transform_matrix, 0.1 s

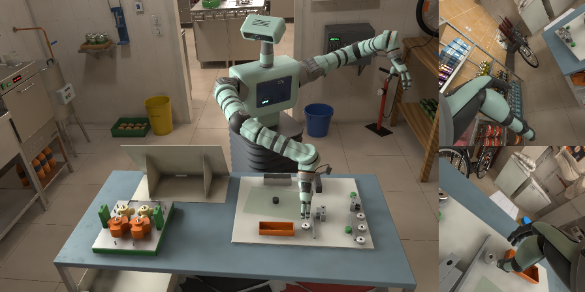R 663 -187 92, 0 0 -100, 77 -64 -1, 39, tips 13 14 105, 20 65 105, 5 65 105. L 360 472 329, 0 0 -100, -100 0 0, 81, tips 13 10 103, 18 -89 104, 3 -89 105. Base. Camera 1478 -769 1003, -81 27 -53, 37 93 -9
right matrix: 0.641 0.768 -0.004 0.663 0.768 -0.641 0.003 -0.187 0.000 -0.005 -1.000 0.092; gripper: 0.039; thumb: 0.013 0.014 0.105; index: 0.020 0.065 0.105; middle: 0.005 0.065 0.105
left matrix: 0.000 -1.000 0.004 0.360 -1.000 0.000 -0.003 0.472 0.003 -0.004 -1.000 0.329; gripper: 0.081; thumb: 0.013 0.010 0.103; index: 0.018 -0.089 0.104; middle: 0.003 -0.089 0.105
base: 0.000 0.000 0.000

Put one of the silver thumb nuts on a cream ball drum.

right matrix: 0.640 0.768 -0.003 0.663 0.768 -0.640 0.004 -0.187 0.001 -0.005 -1.000 0.081; thumb: 0.013 0.013 0.105; index: 0.020 0.065 0.106; middle: 0.005 0.065 0.106
left matrix: 0.000 -1.000 0.003 0.360 -1.000 0.000 -0.002 0.472 0.002 -0.003 -1.000 0.329
